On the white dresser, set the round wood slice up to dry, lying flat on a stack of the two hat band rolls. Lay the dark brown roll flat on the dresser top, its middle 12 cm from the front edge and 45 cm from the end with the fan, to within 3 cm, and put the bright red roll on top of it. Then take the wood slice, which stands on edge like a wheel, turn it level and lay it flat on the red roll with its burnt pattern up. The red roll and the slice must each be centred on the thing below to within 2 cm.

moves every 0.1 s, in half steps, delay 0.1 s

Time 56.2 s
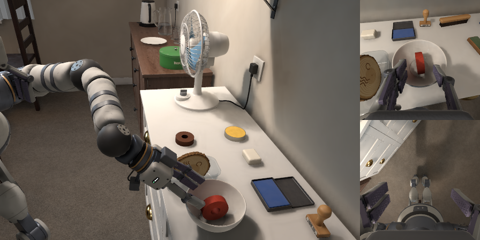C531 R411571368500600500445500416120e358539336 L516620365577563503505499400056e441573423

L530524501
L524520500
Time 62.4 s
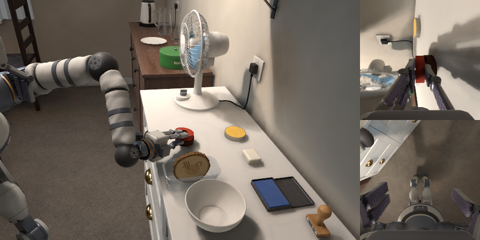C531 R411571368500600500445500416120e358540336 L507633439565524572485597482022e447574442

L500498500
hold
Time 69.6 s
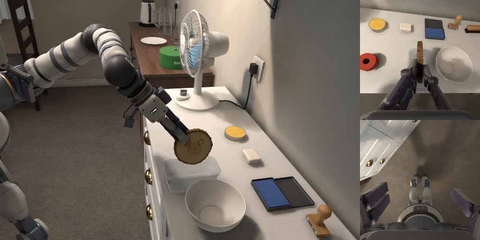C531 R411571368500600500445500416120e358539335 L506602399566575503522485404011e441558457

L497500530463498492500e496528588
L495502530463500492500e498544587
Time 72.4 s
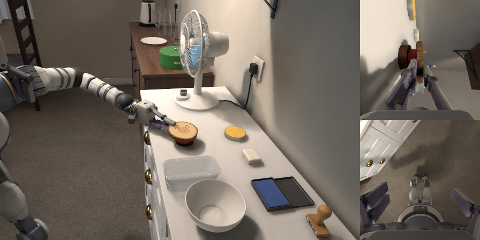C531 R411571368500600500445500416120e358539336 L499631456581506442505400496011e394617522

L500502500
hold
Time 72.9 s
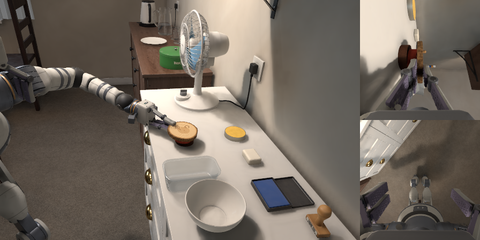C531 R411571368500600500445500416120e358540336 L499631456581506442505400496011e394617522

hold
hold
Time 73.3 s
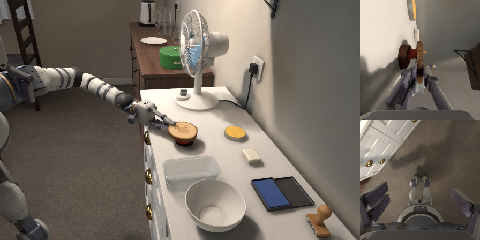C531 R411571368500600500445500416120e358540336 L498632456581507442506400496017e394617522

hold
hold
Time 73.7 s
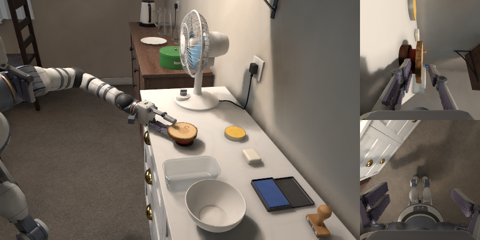C531 R411571368500600500445500416120e358539336 L499632456581507442506400496037e394618522

L479494517
L470480524
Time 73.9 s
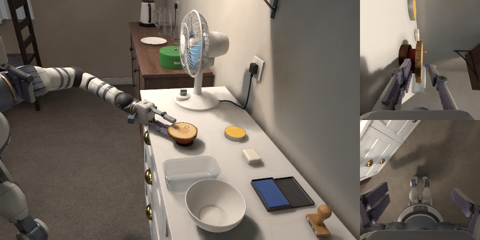C531 R411571368500600500445500416120e358539336 L498631456581507442506400496037e393617522

L468458523
L479430515
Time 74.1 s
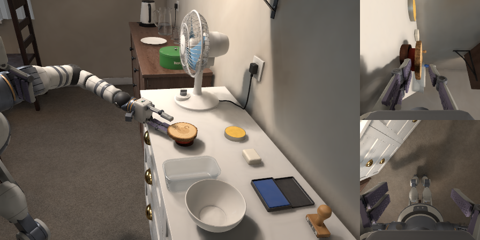C531 R411571368500600500445500416120e358540336 L495630459581507442506400496037e390614524

L493408507
L500396500
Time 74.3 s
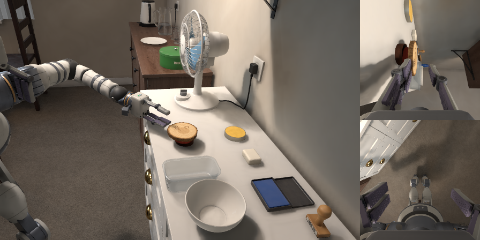C531 R411571368500600500445500416120e358540336 L492624461581507442506400496037e387608526

L502396498
L502402498
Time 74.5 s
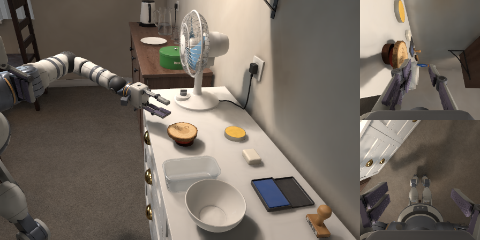C531 R411571368500600500445500416120e358540336 L492613461581508442506400496037e387600527

L502412500
L500432500
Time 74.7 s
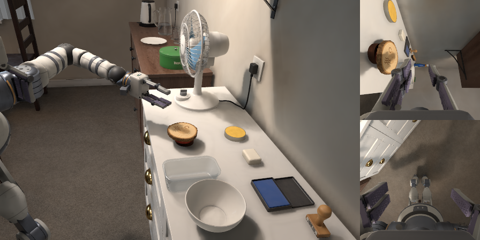C531 R411571368500600500445500416120e358540336 L492604461581508442507400495037e387592527

L500452500
L500476500
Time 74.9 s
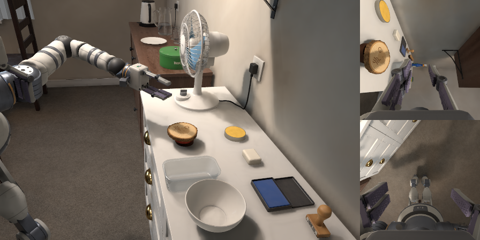C531 R411571368500600500445500416120e358539336 L492596460581508442506400495037e386584526

hold
hold
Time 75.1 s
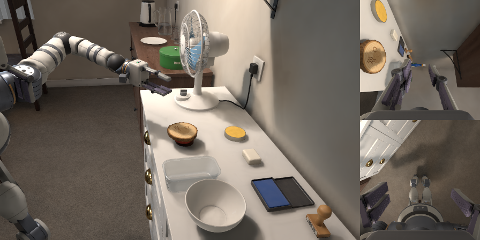C531 R411571368500600500445500416120e358540336 L492594460581508442506400496037e386582526

hold
hold
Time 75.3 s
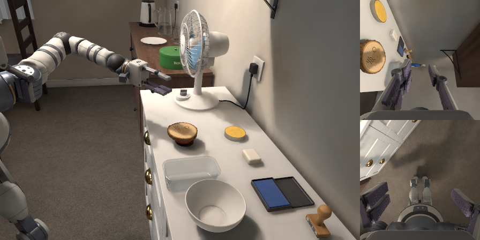C531 R411571368500600500445500416120e358540336 L492593460581507442506400496037e386582526

hold
hold
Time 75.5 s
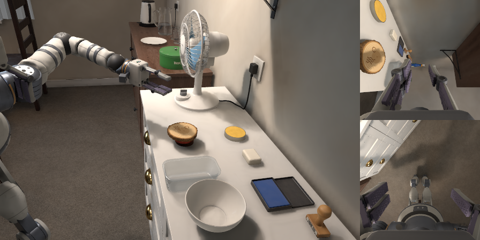C531 R411571368500600500445500416120e358539336 L492593460581507442506400496037e386583526

hold
hold
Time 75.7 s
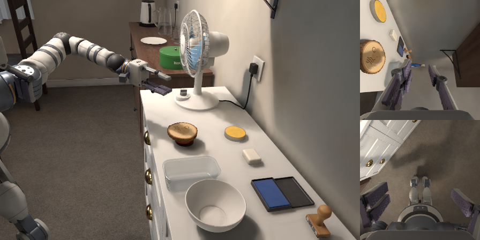C531 R411571368500600500445500416120e358539336 L492593460581507442506400496037e386583526

hold
hold
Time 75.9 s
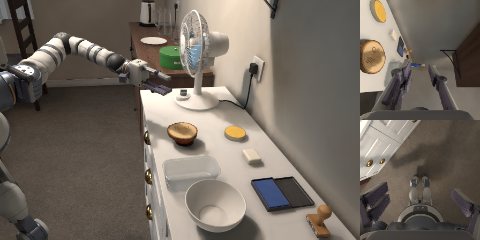C531 R411571368500600500445500416120e358539336 L492593460581507442506400496037e386583526

hold
hold
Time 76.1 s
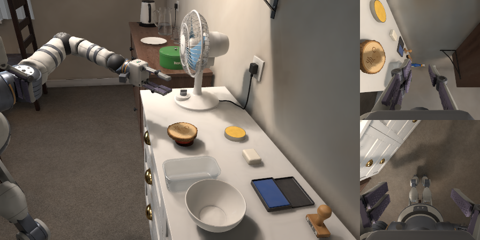C531 R411571368500600500445500416120e358539336 L492593460581507442506400496037e386583526

done
